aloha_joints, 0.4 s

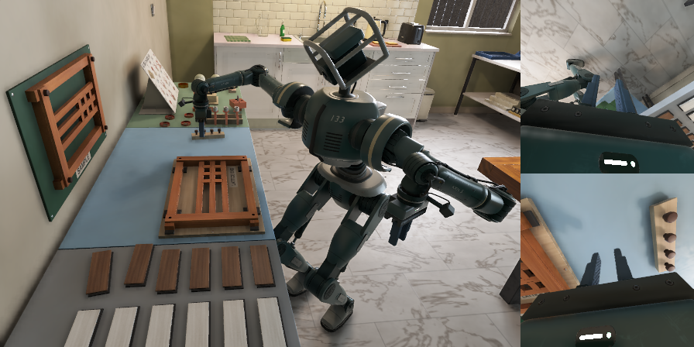R joints 68 108 -71 106 -83 86 31, 281 -551 79, 1 1 -100, -53 -85 -2, 26. L joints -38 74 62 131 95 -116 -64, 260 418 132, 0 0 -100, 100 -5 0, 28. Torso joints 253. Base. Camera 996 711 712, -56 -66 -50, -78 63 5
[-0.664, 1.287, 1.089, 2.282, 1.660, -2.020, -1.118, 0.25, 1.193, 1.889, -1.241, 1.858, -1.457, 1.497, 0.548, 0.23, 0.253, 0.000, 0.000, 0.000]

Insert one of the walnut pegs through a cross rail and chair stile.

[-0.664, 1.287, 1.089, 2.282, 1.660, -2.020, -1.118, 0.25, 1.156, 1.912, -1.265, 1.556, -1.424, 1.478, 0.221, 0.23, 0.253, 0.000, 0.000, 0.000]
